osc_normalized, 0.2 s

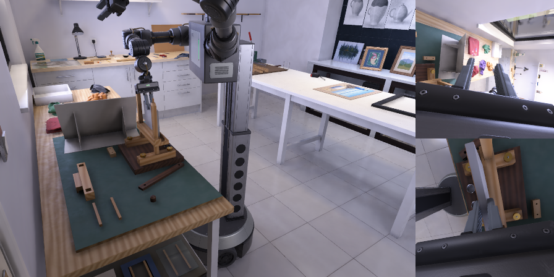R 392 110 280, -8 29 -95, 96 27 0, 12. L 551 282 716, 60 -62 -51, 1 -63 78, 37. Base. Camera 463 1443 736, -24 -87 -43, -96 26 1

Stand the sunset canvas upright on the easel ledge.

[0.000, 0.001, -0.029, 0.000, 0.000, 0.000, 1.00, 0.000, 0.000, 0.000, 0.000, 0.000, 0.000, 0.33, 0.000, 0.000, 0.000]
